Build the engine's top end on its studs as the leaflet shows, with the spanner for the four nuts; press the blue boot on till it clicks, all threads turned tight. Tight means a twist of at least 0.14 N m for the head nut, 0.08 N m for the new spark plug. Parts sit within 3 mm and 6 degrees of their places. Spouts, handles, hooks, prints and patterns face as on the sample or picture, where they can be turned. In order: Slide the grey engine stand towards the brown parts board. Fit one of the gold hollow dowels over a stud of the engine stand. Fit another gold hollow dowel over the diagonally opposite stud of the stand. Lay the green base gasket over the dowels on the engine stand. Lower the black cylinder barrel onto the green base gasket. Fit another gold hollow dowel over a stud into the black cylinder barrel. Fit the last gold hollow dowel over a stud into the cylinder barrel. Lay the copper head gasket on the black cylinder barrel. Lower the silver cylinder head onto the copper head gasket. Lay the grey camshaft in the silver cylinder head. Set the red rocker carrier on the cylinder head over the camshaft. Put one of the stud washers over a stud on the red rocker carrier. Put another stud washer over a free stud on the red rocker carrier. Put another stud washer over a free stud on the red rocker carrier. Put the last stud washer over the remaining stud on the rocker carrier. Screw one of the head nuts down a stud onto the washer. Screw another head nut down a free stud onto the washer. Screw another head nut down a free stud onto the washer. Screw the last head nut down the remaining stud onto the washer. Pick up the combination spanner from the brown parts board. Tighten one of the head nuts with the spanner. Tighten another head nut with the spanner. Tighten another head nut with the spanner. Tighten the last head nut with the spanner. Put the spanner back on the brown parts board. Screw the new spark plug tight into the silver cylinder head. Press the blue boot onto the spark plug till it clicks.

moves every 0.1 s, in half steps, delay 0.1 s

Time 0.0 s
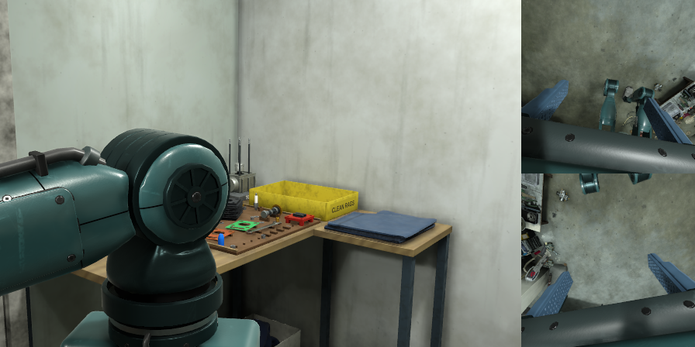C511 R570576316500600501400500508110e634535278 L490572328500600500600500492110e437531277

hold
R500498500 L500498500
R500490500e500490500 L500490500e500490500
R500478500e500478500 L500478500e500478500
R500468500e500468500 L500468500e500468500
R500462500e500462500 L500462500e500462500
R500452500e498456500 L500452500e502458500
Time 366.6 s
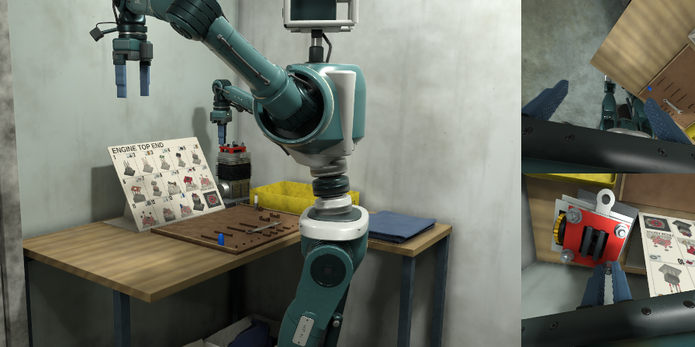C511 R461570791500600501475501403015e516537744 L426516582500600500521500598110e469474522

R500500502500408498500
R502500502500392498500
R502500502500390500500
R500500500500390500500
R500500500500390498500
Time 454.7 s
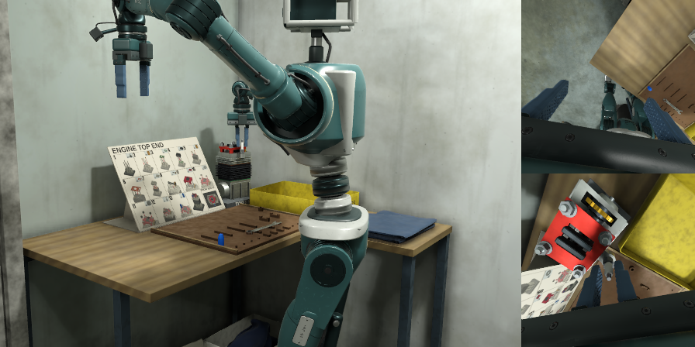C511 R480571781500600500595500532020e549525751 L425516582500600500521500598110e469474522

R500500502500394502500
R500500502500392502500
R502500500498392500500
R500500500498392500500
R500500500500394500500e504494501
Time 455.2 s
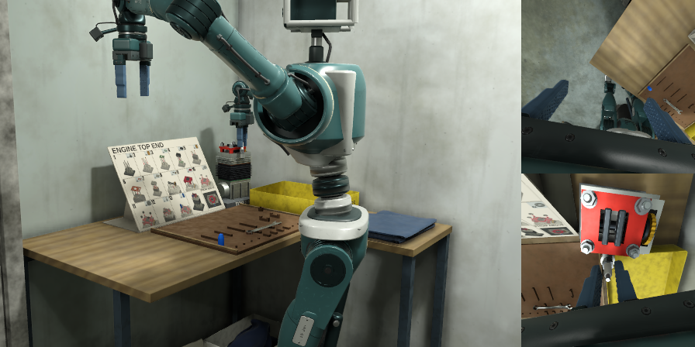C511 R481571781500600500525500597020e549525751 L425516582500600500521500598110e469474522

R500500500500394502500
R500498500498392500500
R500500500498392500500
R498500500500392500500
R500500500500394500500
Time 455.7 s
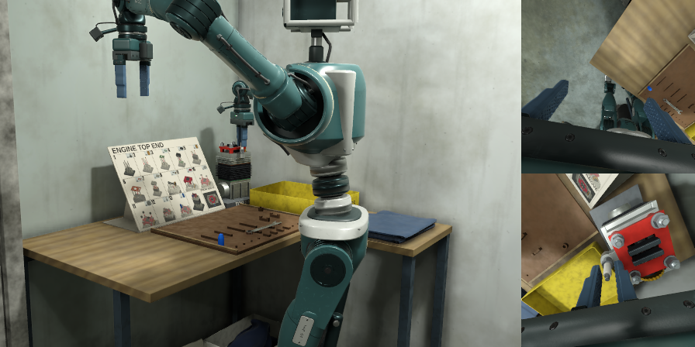C511 R480571781500600500433500574020e549524751 L425516582500600500521500598110e469474522

R500500498498394500500
R500500498498392500500
R500500500498394500500
R502500500500410500500
R500500500500432502500
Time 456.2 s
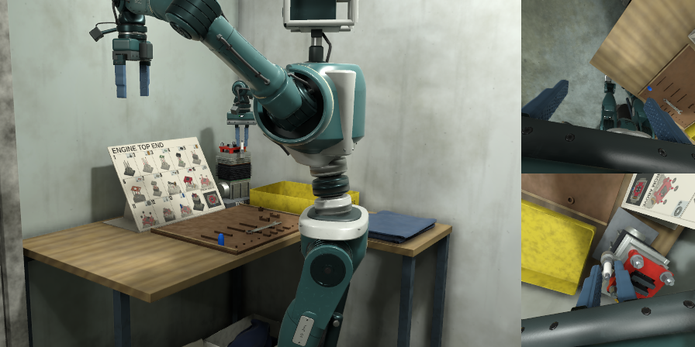C511 R481571781500600500401500489020e549524751 L425516582500600500521500598110e469474522

R500500500500462500500
R500500500500486500500
hold
hold
R500500500500506500480
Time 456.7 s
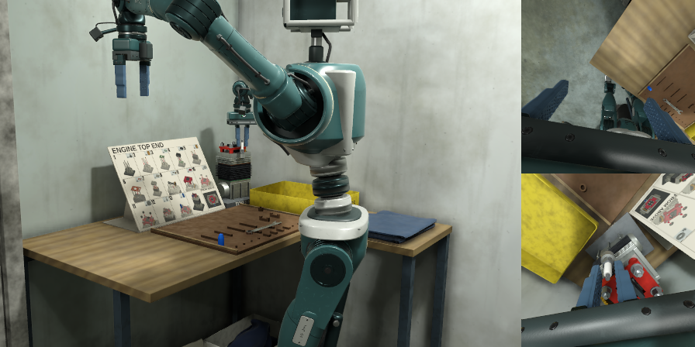C511 R481571781500600500404500472020e549524751 L425516582500600500521500598110e469474522

R500500502500518500500
R500500502500552500500
R500500500500586500500
R500500500500604500500
R500500500500606500500
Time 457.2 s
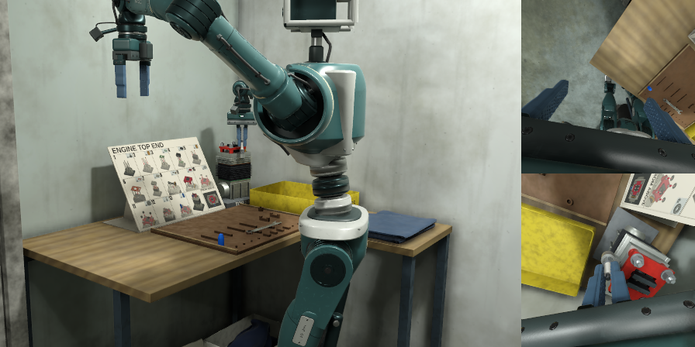C511 R481571781500600499404500527010e549524751 L425516582500600500521500598110e469474522

R500500500500606500500
R500500500502606498500
R500500500502606498500
R500500500500606500500
R500500500500606500500
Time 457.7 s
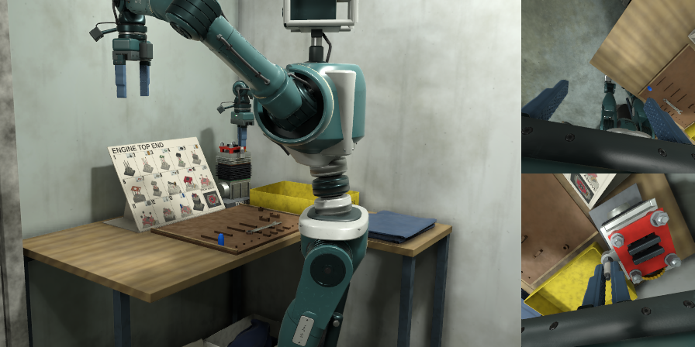C511 R481571781499600499469500595010e549524751 L425516582500600500521500598110e469474522

R500500500502606498500
R500500500502606498500
R500500500500606500500
R500500500500606500500
R500500500502606498500
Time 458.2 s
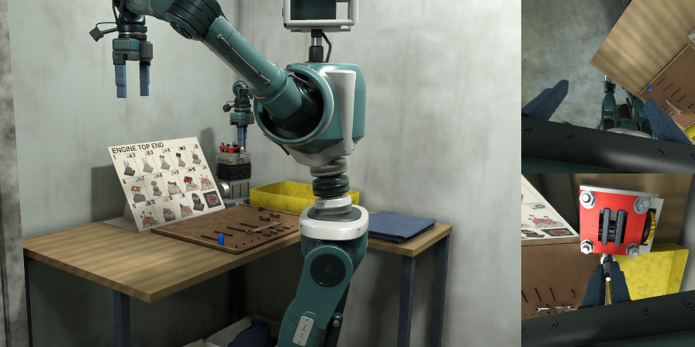C511 R481571781499600500562501578010e549524751 L425516582500600500521500598110e469474522

R500500500502606498500e500496502
R500500500500606500500
R500500500500606500500
R500500500502606498500
R500500500502606498500
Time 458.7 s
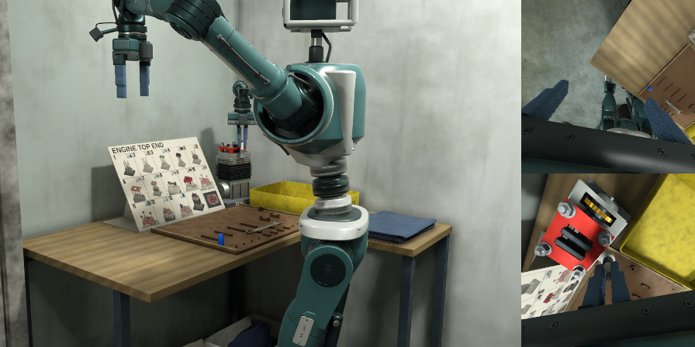C511 R481571781500600500600500492010e549524751 L425516582500600500521500598110e469474522

R500500500500606498500
R500500500500606498500
R500500500502606498500
R500500500502606498500
R500500500500604498500
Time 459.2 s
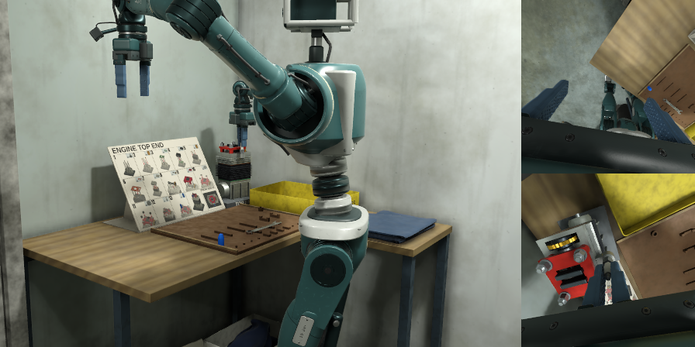C511 R481571781500600500557500418010e549524751 L425516582500600500521500598110e469474522

R500500500500590500500
R500500500500570500500
R500500500500540500500
R500500500500516500500
hold
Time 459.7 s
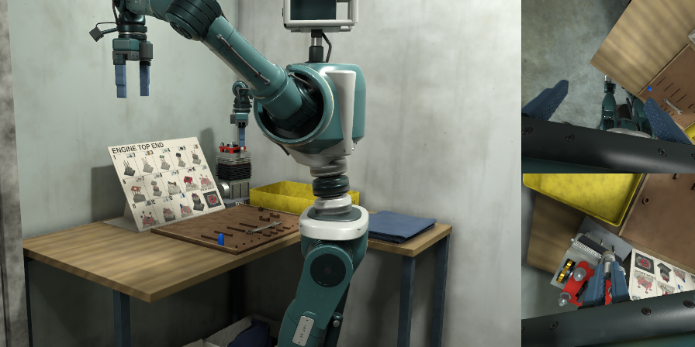C511 R481571781500600500500500400010e549524751 L425516582500600500521500598110e469474522

hold
R500500500500500500520
hold
hold
hold
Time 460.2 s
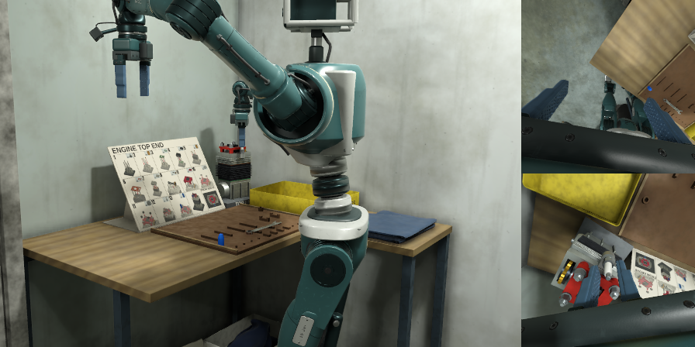C511 R481571781500600500499500400030e549524751 L425516582500600500521500598110e469474522

hold
R500498500
R500496500
R500490500
R500478500
R494456497
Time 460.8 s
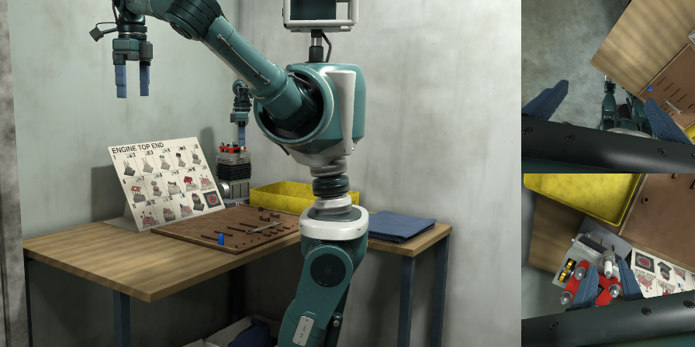C511 R481570781500600500499500400030e549524751 L425516582500600500521500598110e469474522

R486442487
R460452461500494500500
R433470432500488500500e441518500
R421488413500480498500e440520496
R423498404500474500500
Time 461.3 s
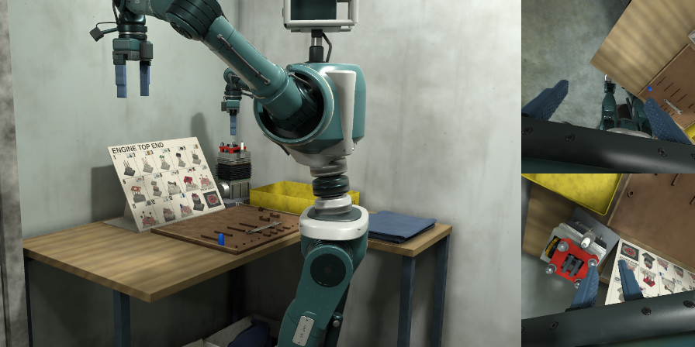C511 R468558768500600500508500400030e538527750 L425516582500600500521500598110e469474522

R430508397500470500500
R435512395500466500500e445518489
R443516393498464500500e449508489
R450518388498462500500e453506488
R461522384500458500500e457504489
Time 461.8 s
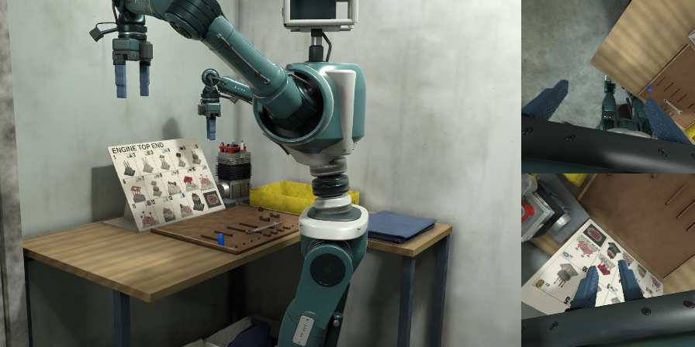C511 R452562739500600500539500408030e523531747 L425516582500600500521500598110e469474522

R467524383500456502500
R476528382498456502500
R484532382498454500500e455510480
R494534383498454500500e459506481
R502534385498454500500
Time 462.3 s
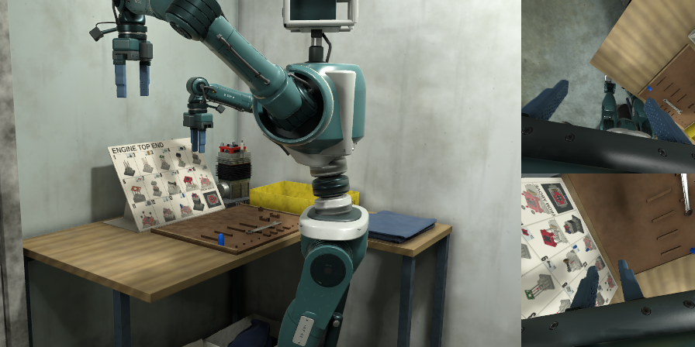C511 R446569707500600500573501432030e511534742 L425516582500600500521500598110e469474522

R510538384500454500500
R516542385500454500500
R523546388498456500500
R531548392498456500500
R536550395500458500500
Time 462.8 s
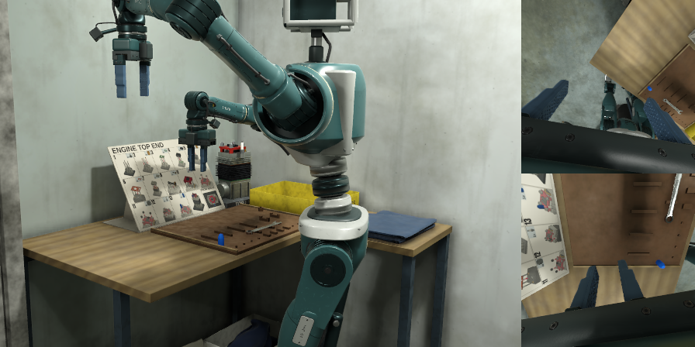C511 R451579679500600500593500464030e501540735 L425516582500600500521500598110e469474522

R542554398500460500500
R547558403498462500500
R550562409498464500500
R553570416498468500500
R551574426500472500500
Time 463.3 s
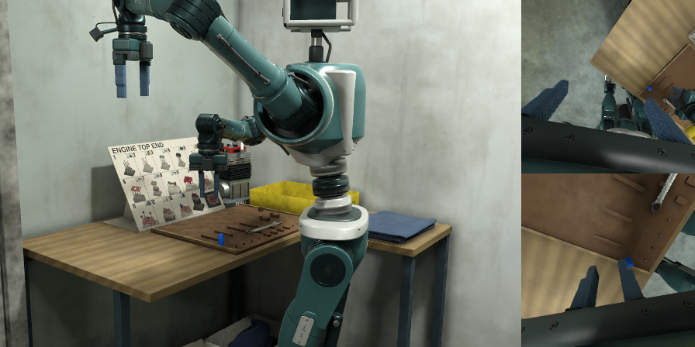C511 R463595653500600500600500500030e493551723 L425516582500600500521500598110e469474522

R542572444500478500500
R528566464498484502500
R518556481
R510542491500496500500
R505524497
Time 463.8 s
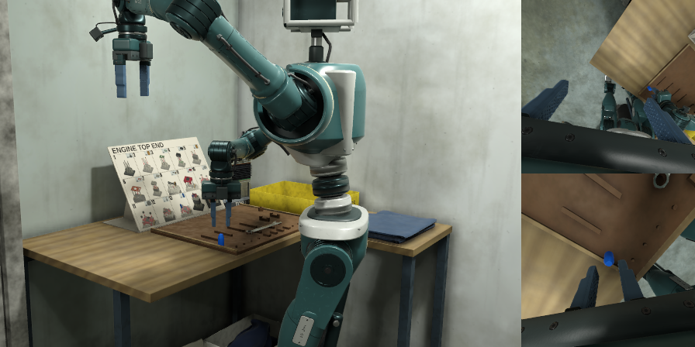C511 R472613642499600500599501515030e493561715 L425516582500600500521500598110e469474522

hold
hold
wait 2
R498510498500500500497
R497520495
R499524496
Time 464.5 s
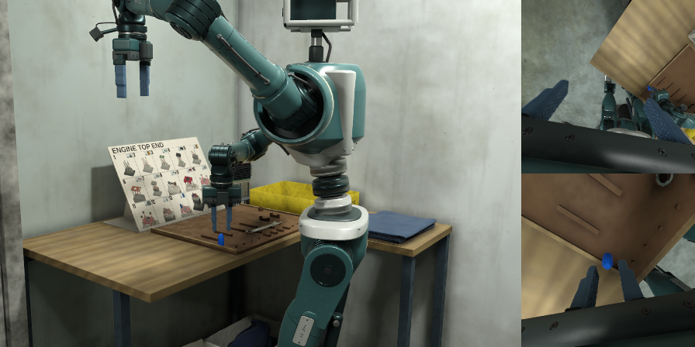C511 R472616641499600500599501516027e494563714 L425516582500600500521500598110e469474522

R500524498
R500524500
R500524500
R500522500
R500520500
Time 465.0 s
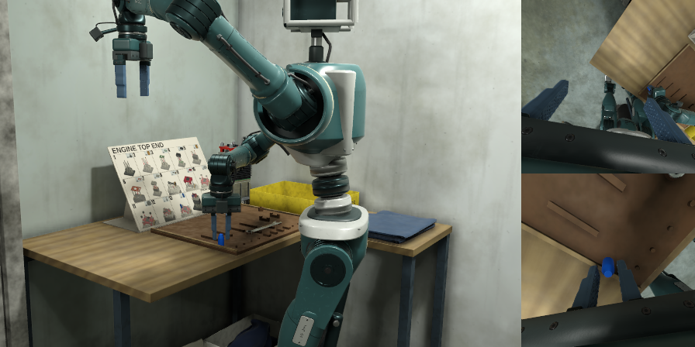C511 R472623641499600500599501515027e495566713 L425516582500600500521500598110e469474522

hold
hold
hold
hold
R500500500500500500473
hold
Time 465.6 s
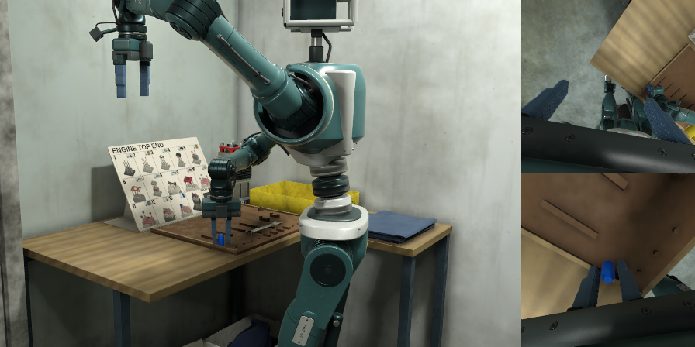C511 R472625641499600500599501516027e495566713 L425516582500600500521500598110e469474522

hold
hold
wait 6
R500498500
R500488500
R498474500
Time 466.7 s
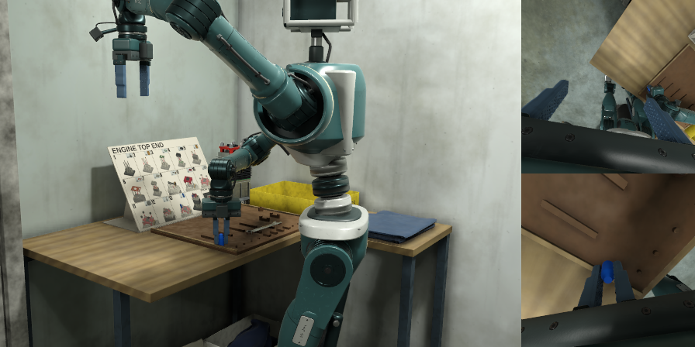C511 R472624641499600500599501516017e495566713 L425516582500600500521500598110e469474522

R500458502
R501444508
R501428520
R502414535
R505410552
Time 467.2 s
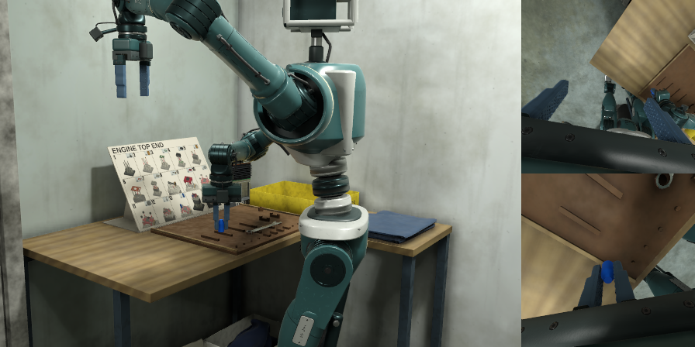C511 R472609644499600500599501516017e494560718 L425516582500600500521500598110e469474522

R505414568
R505420580500498498500
R506428586
R506434592500498500500
R508440597500498500500
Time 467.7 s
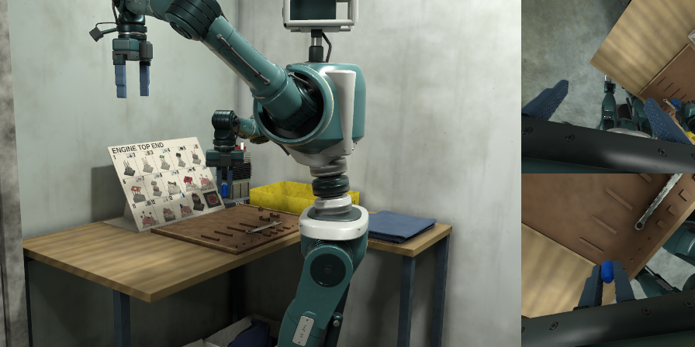C511 R473587664499600499599501517017e504546735 L425516582500600500521500598110e469474522

R507446601500496498500
R507452603
R504456604502498500500
R506460607
R508462607500498500500
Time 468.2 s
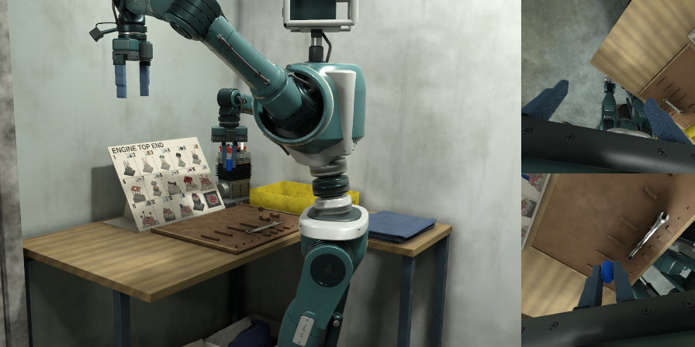C511 R475574692499600500598501519017e527532748 L425516582500600500521500598110e469474522

R508464609
R508466609500496500500
R506468609
R507472611
R507476613502498498500
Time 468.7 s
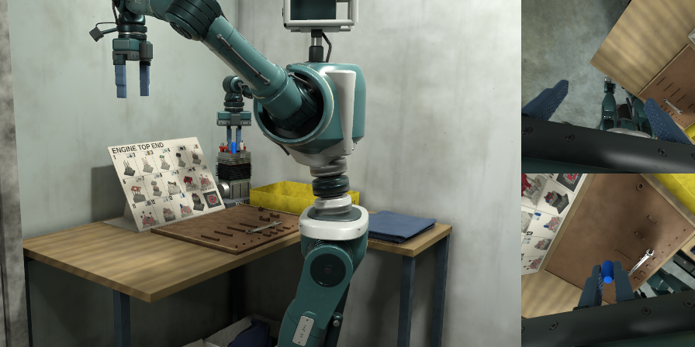C511 R476565718499600499598501521017e544524751 L425516582500600500521500598110e469474522

R507478613502496498500
R507480611
R507482613502498500500
R507484615502498500500
R507488615
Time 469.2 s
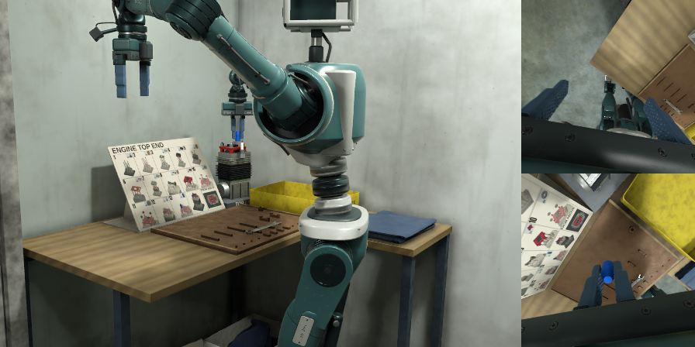C511 R478559752500600500597500523017e552520750 L425516582500600500521500598110e469474522

R507492611500498500500
R507500601
R506506586502498500500
R502510561
R500514536
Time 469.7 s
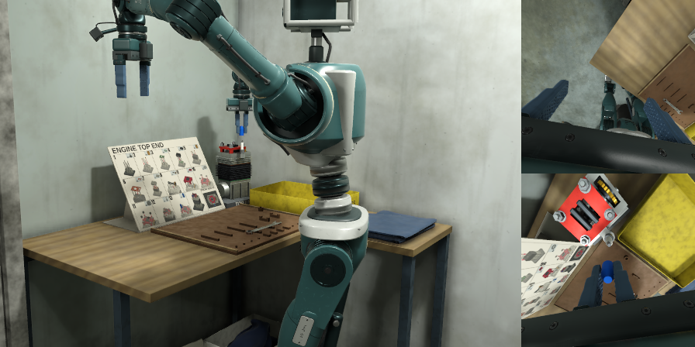C511 R481558779500600499597501525017e548521751 L425516582500600500521500598110e469474522

hold
R499504504
hold
hold
R501510496
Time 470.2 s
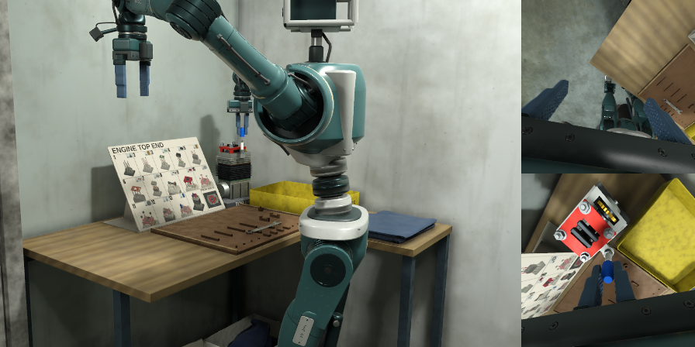C511 R480560782500600500597500525017e547522751 L425516582500600500521500598110e469474522

R501518494
R503518496
R500516498
R500516500
R500516500
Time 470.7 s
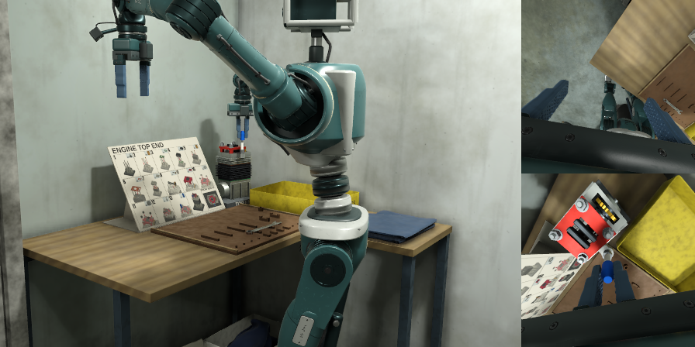C511 R481563781500600500597500525017e549522751 L425516582500600500521500598110e469474522

R500516500
R500514500
hold
hold
hold
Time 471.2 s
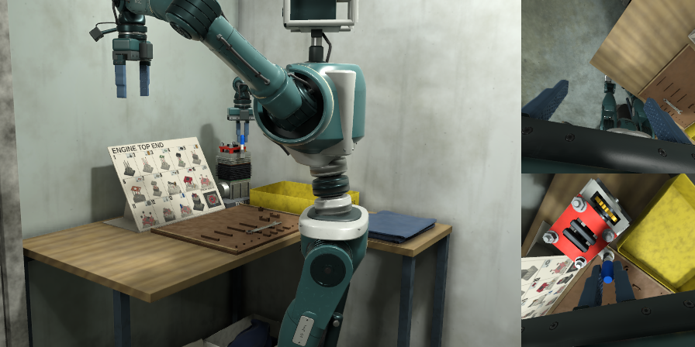C511 R481567781500600500597500525017e549522751 L425516582500600500521500598110e469474522

R500506500
R500512500
R500514500
R500514500
R500520500
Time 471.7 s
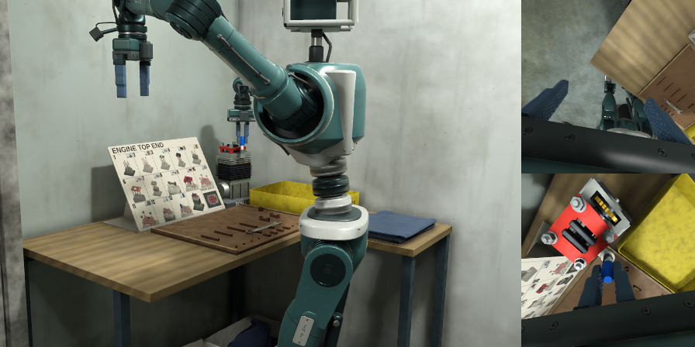C511 R481568781499600500597501525017e550522751 L426516581500600500521500598110e469474522

R500526500
R500532500
R500536500498498498500
R500538502498498498500
hold
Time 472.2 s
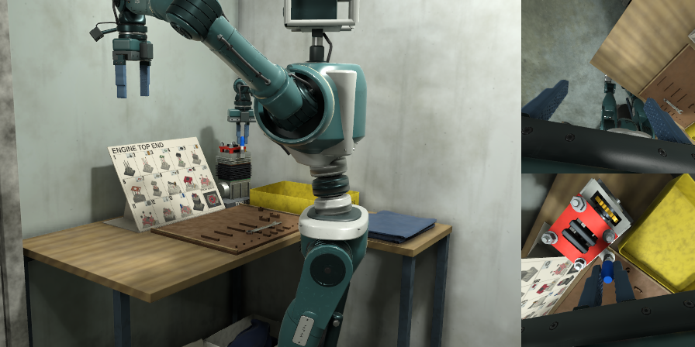C511 R481568781498600501597502525017e550522751 L426516581499600501521499598110e469474522

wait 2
R500526500
R500516500500500498500
R500508500500500500500
R500500500
R500498500
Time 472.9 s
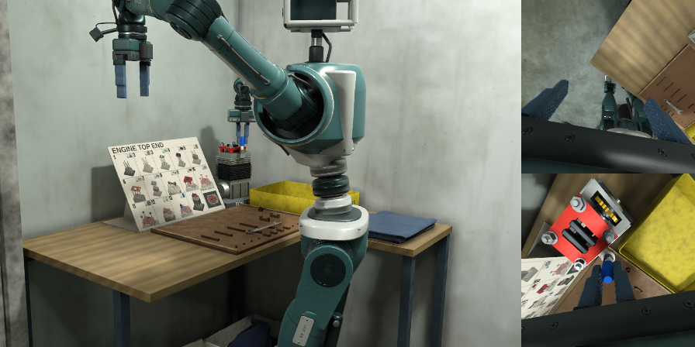C511 R481568781498600501597502525017e551522751 L425516582500600500521500598110e469474522

hold
hold
R500496500500500500540
R500492500500500500540
R498482500500500500540
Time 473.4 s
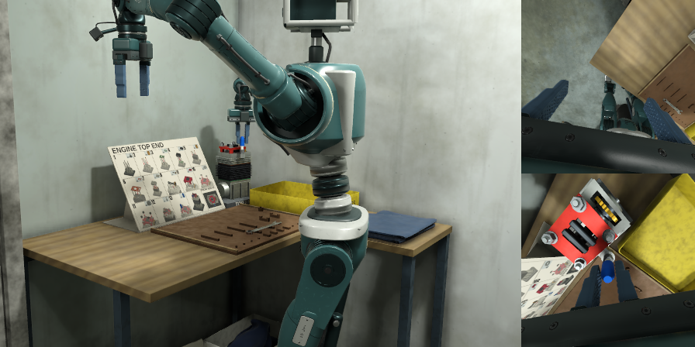C511 R481568781498600501597501525026e550522751 L425516582500600500521500598110e469474522

R498470500500500500540
R500450498
R505432493
R517420472
R527420450
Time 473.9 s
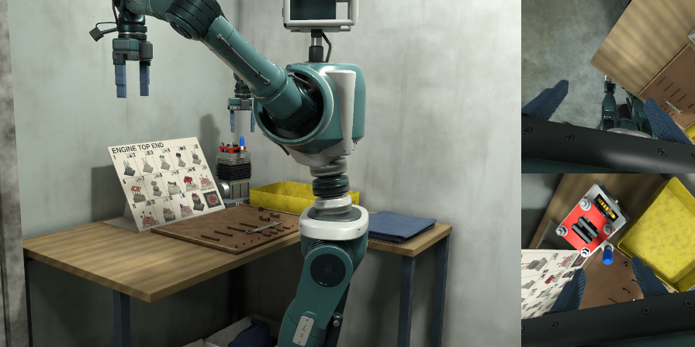C511 R481555780498600501597502525070e549521751 L425516582500600500521500598110e469474522

R541434428
R549454413
R555476406e571474486
R553492406e568482481
R544508418
